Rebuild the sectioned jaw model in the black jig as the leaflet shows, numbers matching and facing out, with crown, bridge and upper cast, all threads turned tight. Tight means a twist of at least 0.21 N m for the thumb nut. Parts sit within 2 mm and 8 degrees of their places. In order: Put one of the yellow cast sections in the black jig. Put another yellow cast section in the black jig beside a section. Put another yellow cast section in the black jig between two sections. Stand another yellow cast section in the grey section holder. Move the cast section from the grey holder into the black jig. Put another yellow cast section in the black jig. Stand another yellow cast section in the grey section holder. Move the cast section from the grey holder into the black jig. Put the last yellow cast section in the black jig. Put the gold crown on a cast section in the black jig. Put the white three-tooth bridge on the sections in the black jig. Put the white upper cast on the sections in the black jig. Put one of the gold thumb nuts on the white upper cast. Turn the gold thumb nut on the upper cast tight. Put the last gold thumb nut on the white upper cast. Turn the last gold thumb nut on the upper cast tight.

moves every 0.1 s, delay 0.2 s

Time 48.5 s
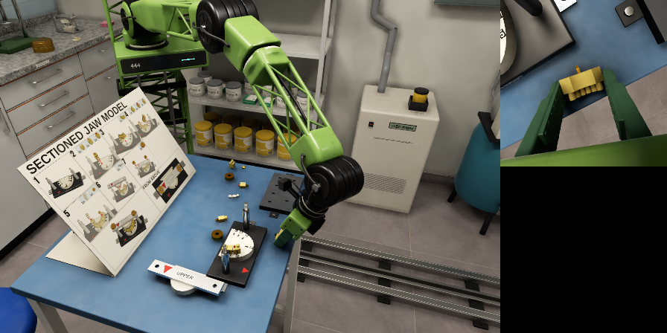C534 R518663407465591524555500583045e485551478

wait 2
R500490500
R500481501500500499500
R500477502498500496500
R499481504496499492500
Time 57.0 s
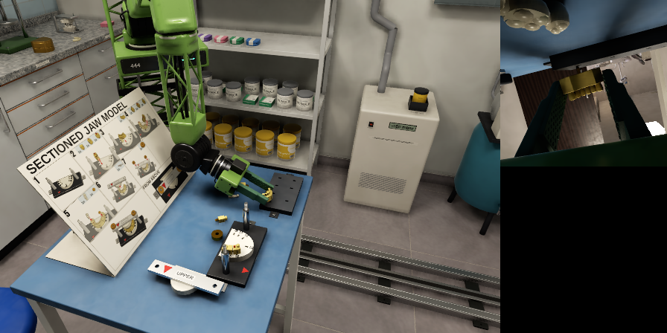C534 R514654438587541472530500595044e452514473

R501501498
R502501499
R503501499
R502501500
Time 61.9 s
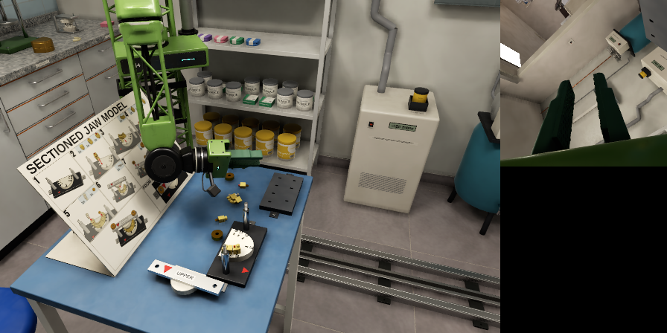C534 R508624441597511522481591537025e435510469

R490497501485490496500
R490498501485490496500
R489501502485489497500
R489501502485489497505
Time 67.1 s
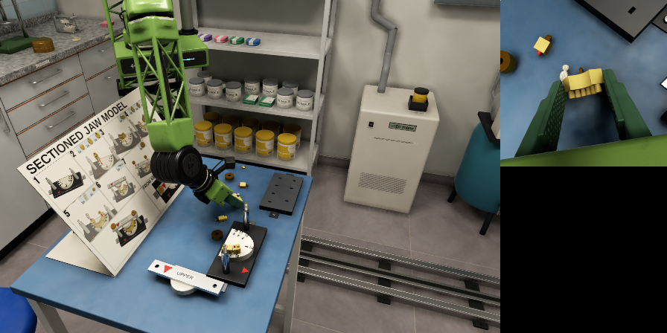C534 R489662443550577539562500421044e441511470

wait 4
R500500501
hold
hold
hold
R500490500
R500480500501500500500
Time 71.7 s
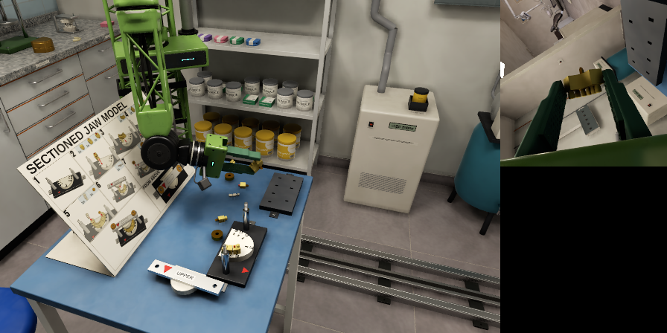C534 R506629440597525506475593525044e435504472

R504504498515512501500
R504505498515512501500
R504505498514512502500
R503506498514512502500
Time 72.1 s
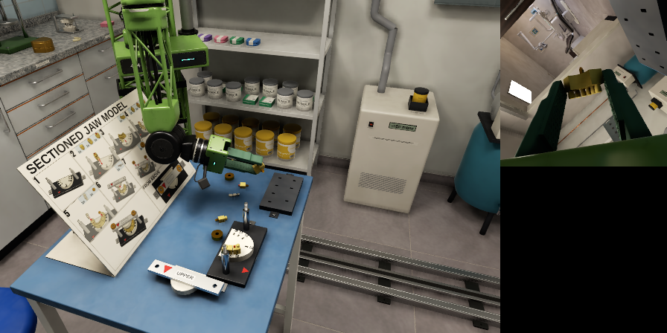C534 R508630439596527494480585549044e437502473

R503506498514512502500
R503507498514512501500
R503508498514512501500
R503509498515512502500
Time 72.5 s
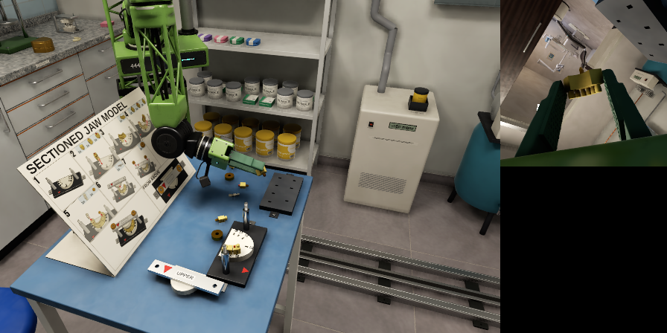C534 R509633438593532483488571569044e441501475

R503509498515513502500
R503509499514513502500
R503509499514512502500
R503509499514512502500
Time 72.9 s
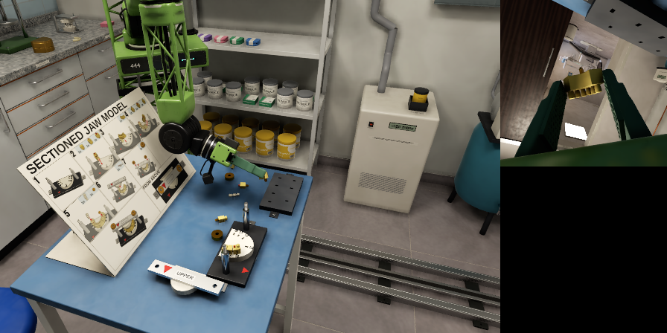C534 R510637438589538474502554584044e445500477

R502510499514512501500
R503510499514512501500
R502510499515512502500
R502509500515512502500
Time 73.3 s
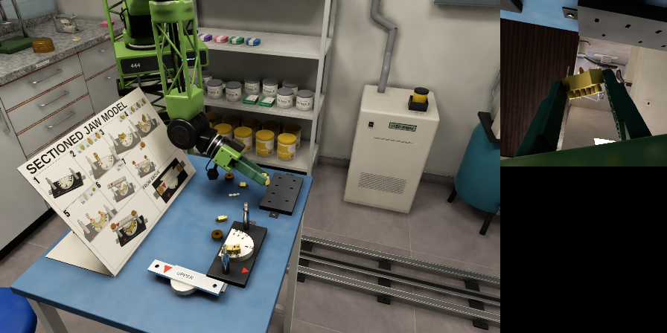C534 R511641437583546468516536592044e450499479

R501508500514512502500
R501507500514512502500
R500506500514512502500
R500506500513511502500
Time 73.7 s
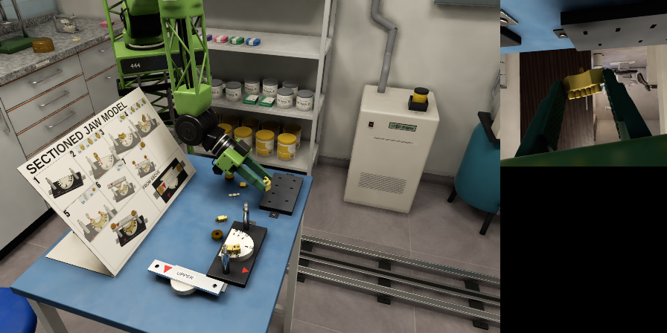C534 R512645437575555465532516593044e454497482

R502510500510509501500
R504513500506505501500
R503517500503502501500
R501517500
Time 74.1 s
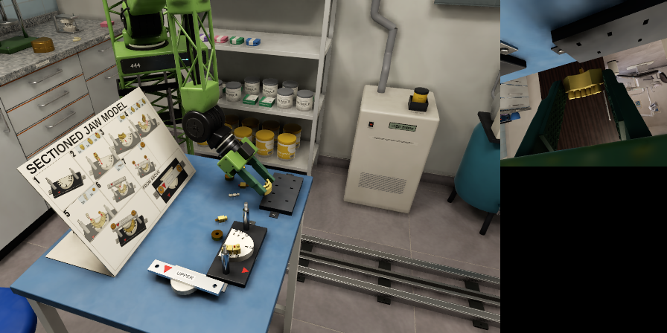C534 R513648437569563464546501589044e457496484

R500512501
hold
hold
hold
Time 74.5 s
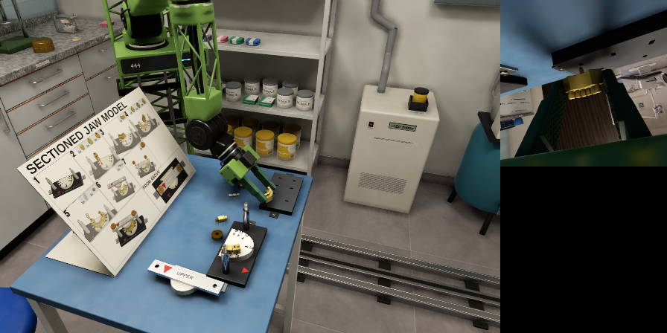C534 R513654437568564465546499589044e459501482

R501502499
R501504500
R500505500
R500505500
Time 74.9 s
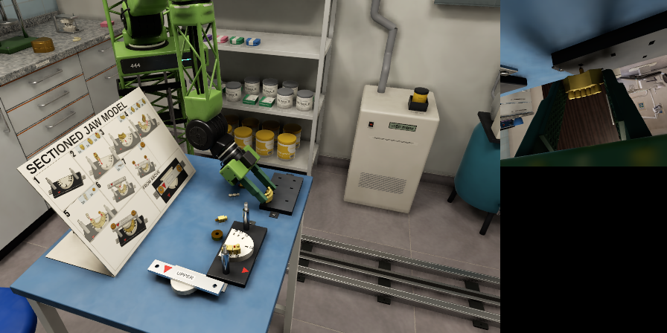C534 R513655437568564465546500589044e459501482

hold
hold
hold
R500503500
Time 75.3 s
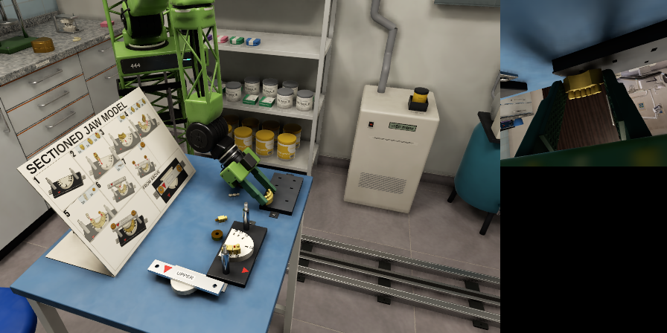C534 R514656437568564464546500589044e460503481

R500505500
hold
R500499500500501500510
R500499500
hold
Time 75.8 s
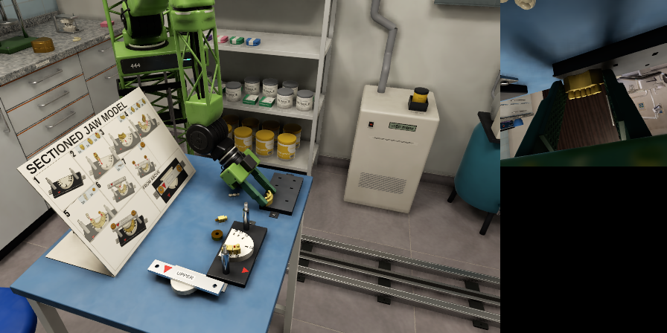C534 R513657437568564465546500589044e460504481

hold
hold
hold
R500490500
R501481500500499501500
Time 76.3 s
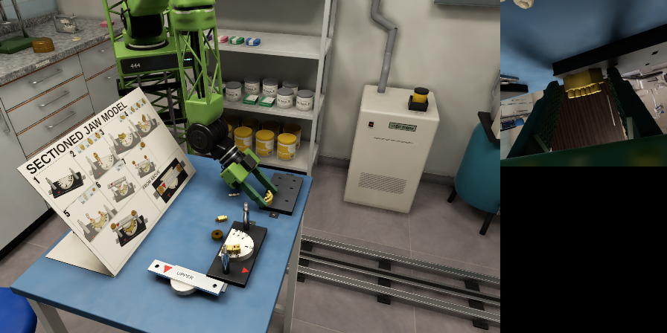C534 R513657437568564464547500588054e460504481

R501483500499495504500
R502492500497490507497
R501498501496487510500
R500498502496486511496
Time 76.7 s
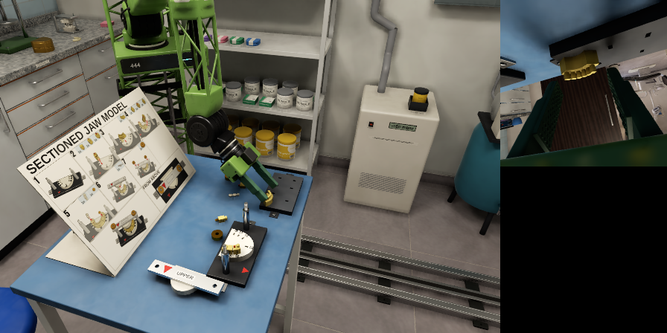C534 R514651437568565466544501590054e459498484

R500499502496486511500
R499501502495486511500
R499500502495485511500
R499500501496485511497
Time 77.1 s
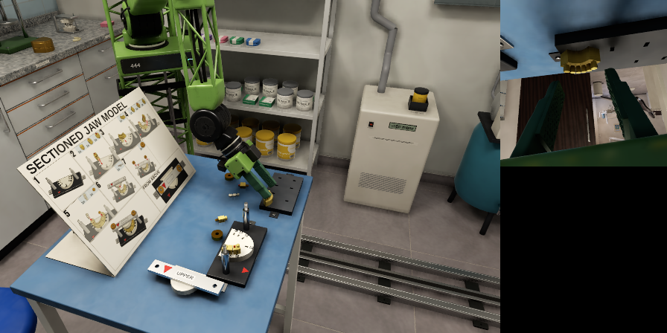C534 R514651438563573474525512596050e459494486

R499501501496486511500
R499501501496486512500
R499500501495486512500
R499499500495486511497
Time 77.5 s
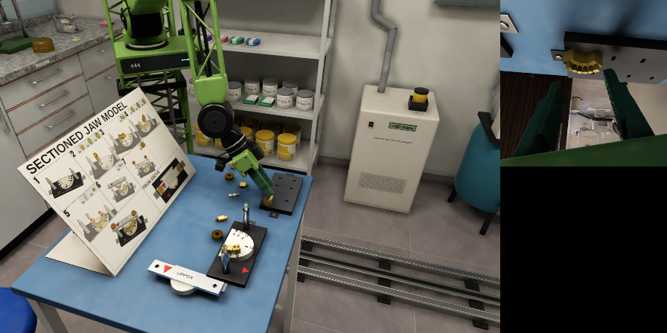C534 R514651438555581482501521598047e460492488

R499500501496486511500
R499500501496486511500
R499500500496486511500
R499500500496487510500
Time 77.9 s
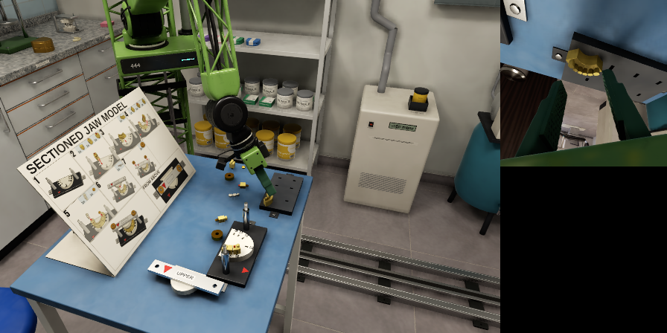C534 R513651439544589487476526594044e462490490

R499500500496488510500
R499500501496488510497
R499499500496488509496
R498499499496489508500
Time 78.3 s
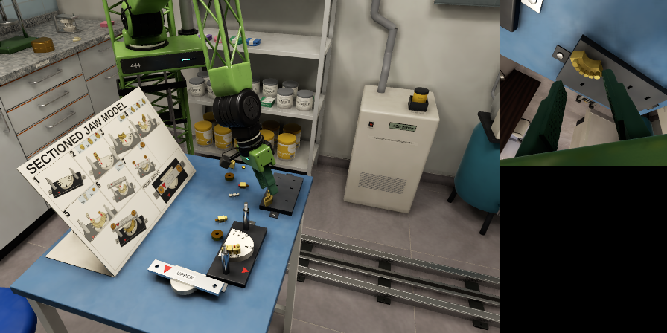C534 R513651439533594489454526585044e466489493

R498500499496489509500
R499500500496489509500
R500500500496489509500
R498499499496488509500
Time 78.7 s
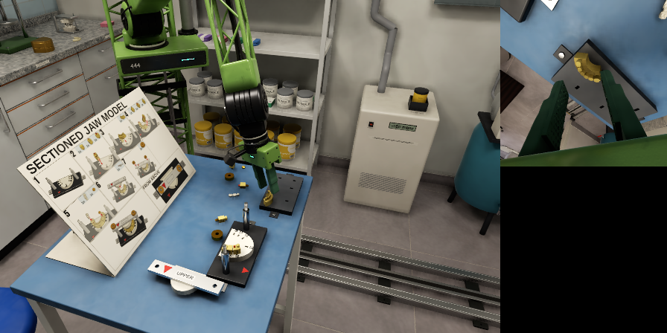C534 R512651438522597488437524574040e469489495

R498499499496487510497
R499499499496487511496
R499499499496487511500
R499499498495486511500
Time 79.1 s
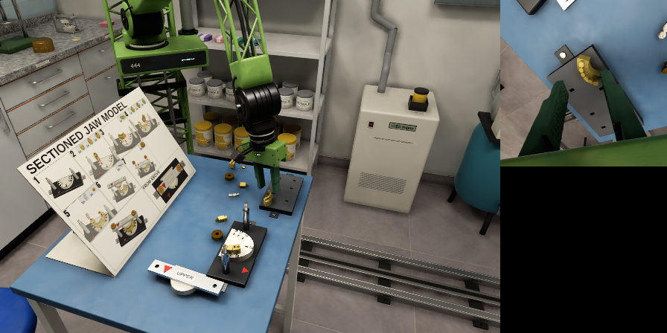C534 R511650438512598485422518560040e473489497

R498499498495486511500
R499498498496487511500
R499498498496489509500
R499498498497492507497
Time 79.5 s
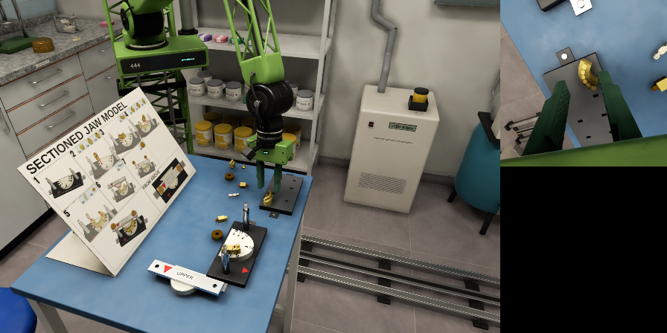C534 R511650438499598480410508542036e477489500

R500499499
R501500499499498501500
hold
R500500500500500500500
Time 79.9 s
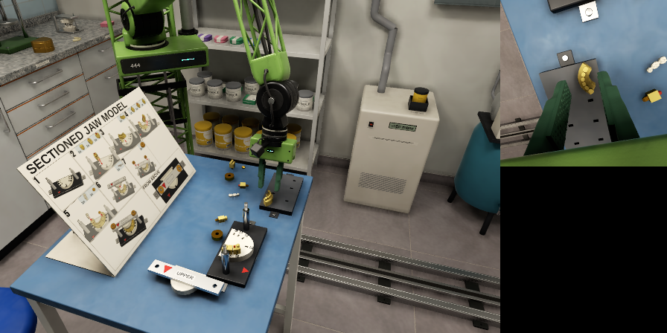C534 R511649437492597476405500531033e480490502

R500500500
hold
hold
R500507501
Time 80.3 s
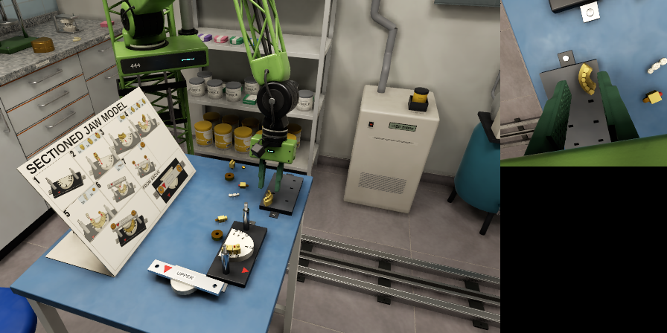C534 R511649437492597475405500531033e480490502

R500514502
R501518502
R501516502
R500515501
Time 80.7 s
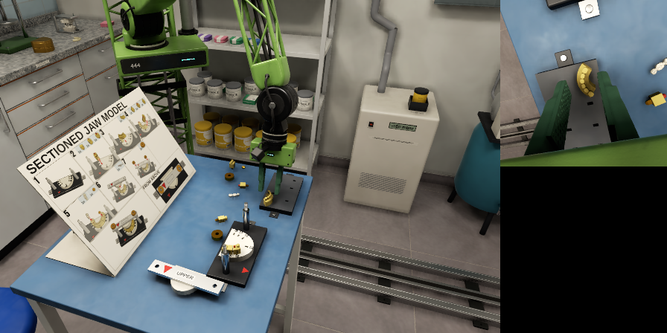C534 R511653437492597475405500531033e481492501

R500512501500500500490
R500508500
R500504500
hold
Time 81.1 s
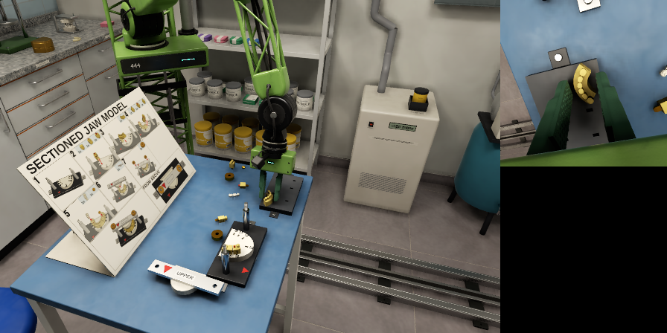C534 R511659438492597475405500531025e483496499

hold
R500500500500500500477
hold
hold
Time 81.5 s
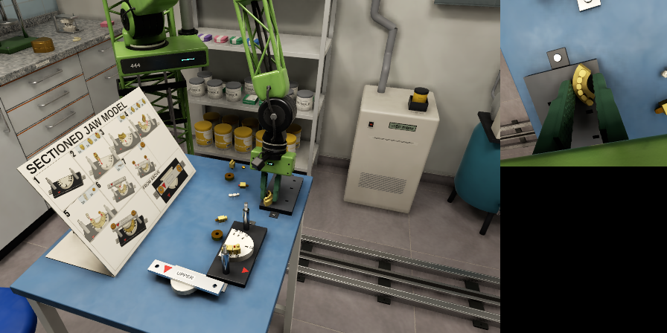C534 R511660438492597475405500531021e483497499

hold
hold
hold
R500491499
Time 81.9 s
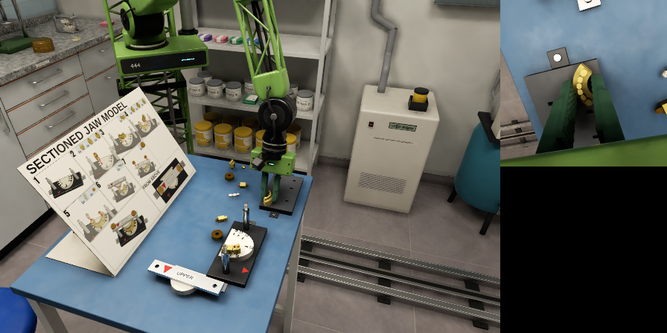C534 R511660438492597475405500531019e483497499

R499480499
R498470496
R497465491
R495461485
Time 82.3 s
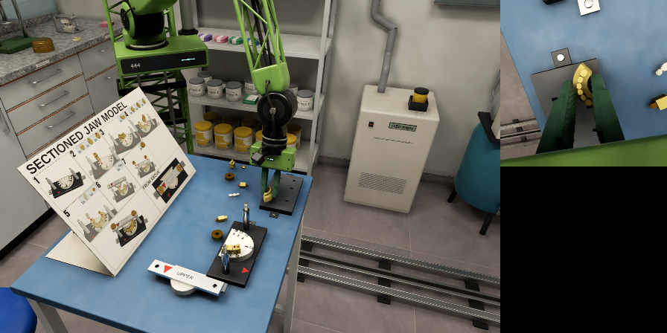C534 R511654437492597475405500531019e482494500

R493457480
R489461471
R487470462
R485484456
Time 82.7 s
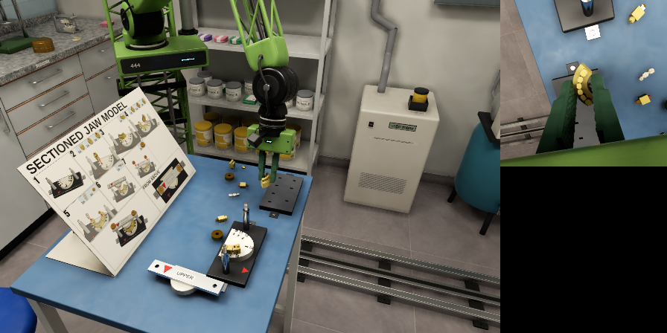C534 R508637430492597475405500531019e476484503

R484494453
R484505452
R484514454
R487524461
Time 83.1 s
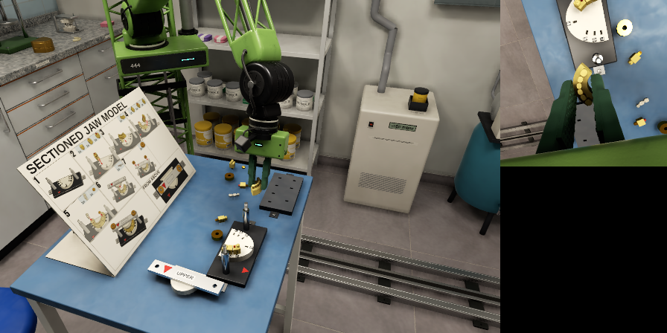C534 R502631411492597476405500531019e468485497

R490531470
R494531480
R496526488
R498520494
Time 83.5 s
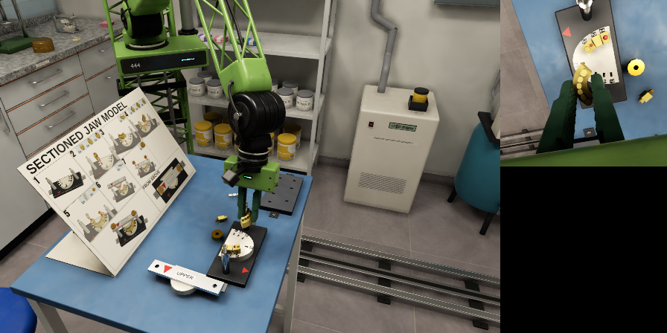C534 R497642396492597476405500531019e464498486

R499519498
R500511500
hold
hold
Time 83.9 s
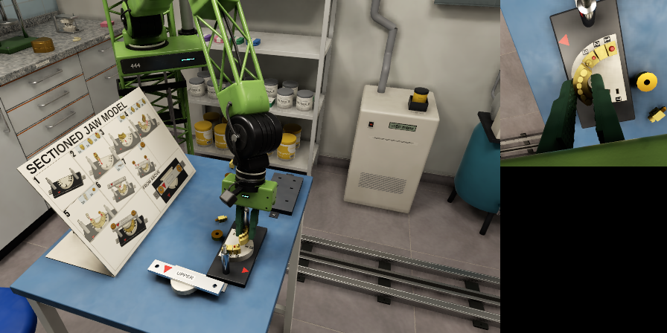C534 R496651393492597475405500531019e464506482

hold
R501501500500498500500
R501501500500496500500
R500502500500494500500
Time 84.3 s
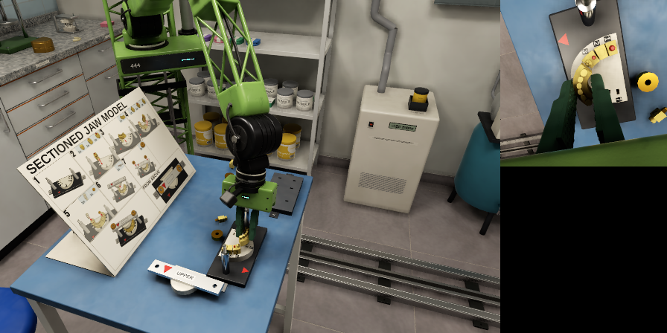C534 R496651394492597475405500530019e464507482

R500502500500494500500
hold
hold
R500499500500500501500
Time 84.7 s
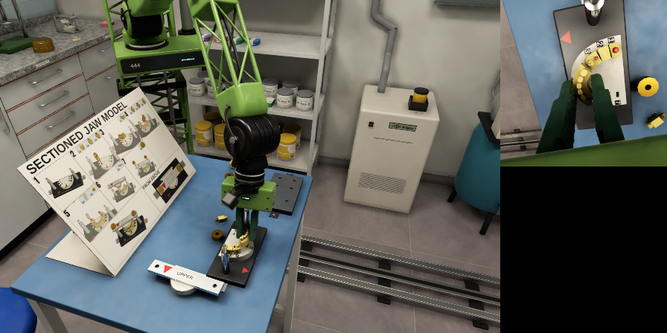C534 R496651394494597475403500523019e464507481

hold
R500501500
R499503500
R499505500
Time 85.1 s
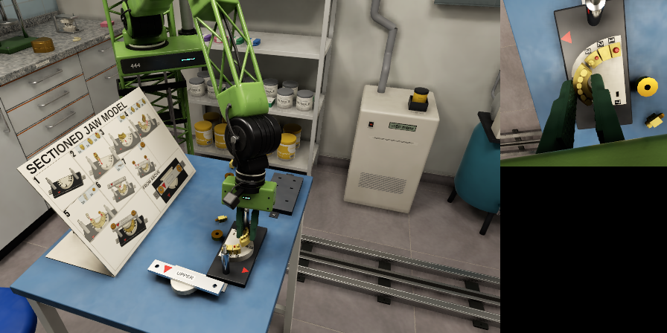C534 R496651394493597475403499523019e464507481

R499505500
R499506500
R500506500
hold
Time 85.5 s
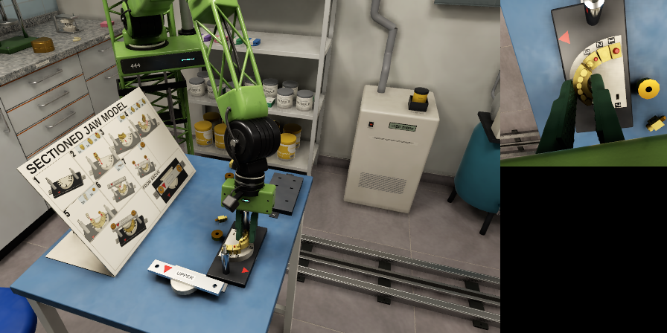C534 R496653394493597475403499523019e464508481

R500501500
hold
hold
R500502500
R500504500
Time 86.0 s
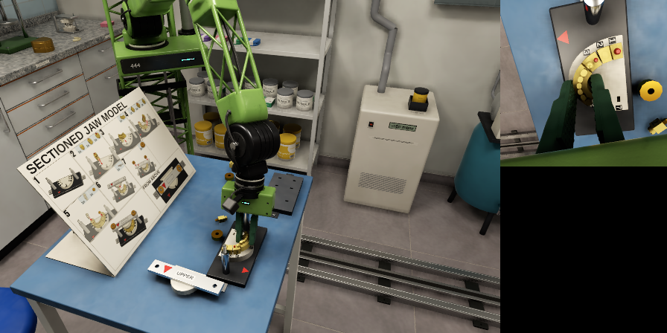C534 R496655394493597475403499523019e464509480

hold
R500499500500500500510
R500498500500500500509
hold
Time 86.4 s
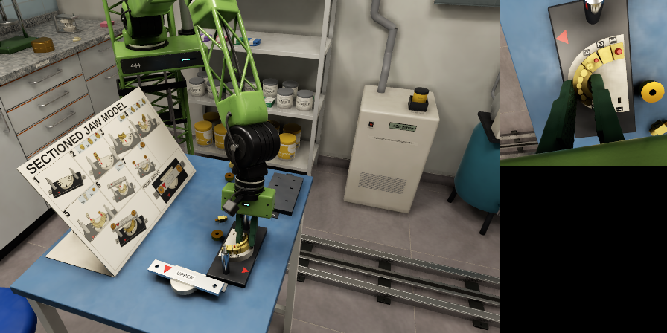C534 R496656394493597475403499523019e464510480

hold
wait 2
R500490501
R499481503
R496483506501505499500
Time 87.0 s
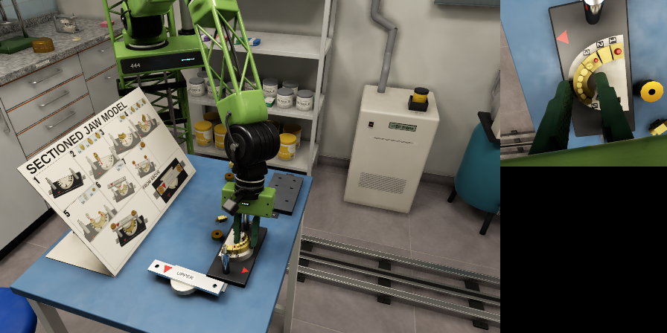C534 R496655393493597475403499523028e464510480

R493494510503511498500
R490501513503516497500
R488501517503518497500
R487503518504519497500
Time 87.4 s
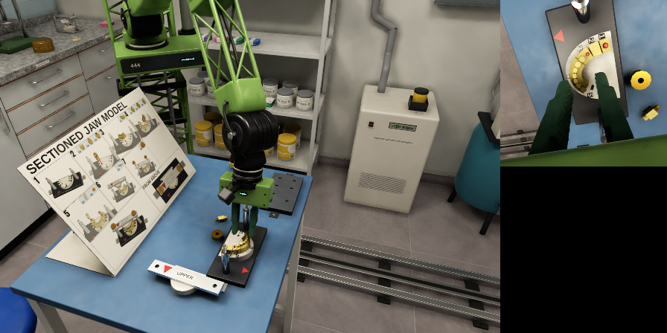C534 R494650396493597477405500530028e463505482

R487505518504519497500
R487504518504518496500
R488503518504518496500
R488504518504519497500
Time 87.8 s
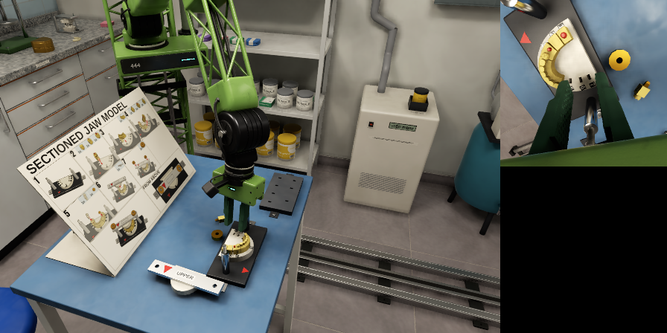C534 R489651403492598484417502555028e461502483

R489504518504519497500
R489503518504518497500
R488503517504518497500
R488504518504519497500
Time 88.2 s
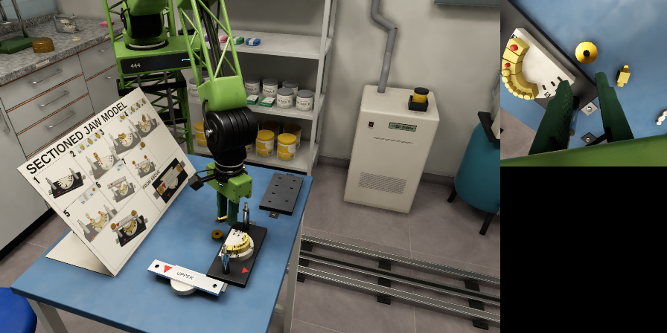C534 R484652411494599491435503576028e457499482

R488503517503518496500
R490503515503516497500
R492502513503513498500
R496502508502507498500
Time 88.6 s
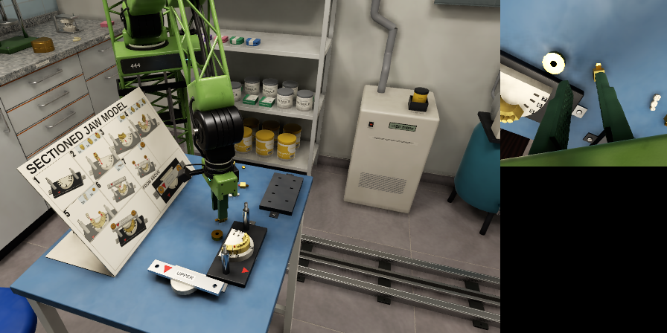C534 R479654419497600497458502591028e454496482

R498500503501503499500
hold
hold
R504507501500499500500
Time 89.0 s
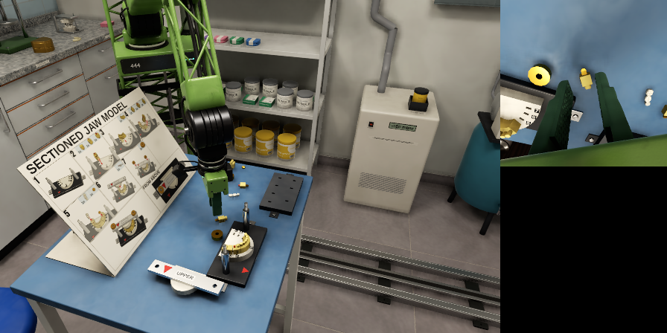C534 R476654422500600500470500596028e452495482

R507514502
R508517502
R506516502
R504514501
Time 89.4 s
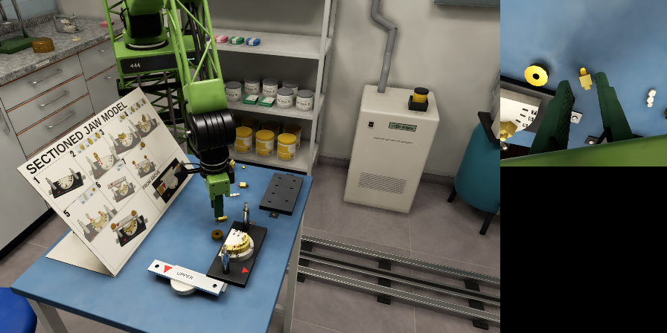C534 R478657423500600500470500595028e453498481

R502513500499500500489
R500509500
R500505500
hold
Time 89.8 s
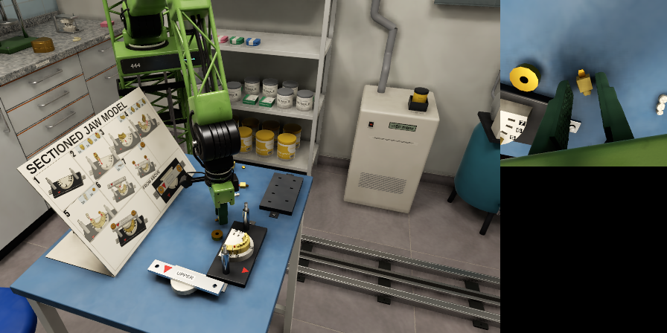C534 R480663423500600500470500595028e455502480

hold
R500500500500500500483
R500500500
hold
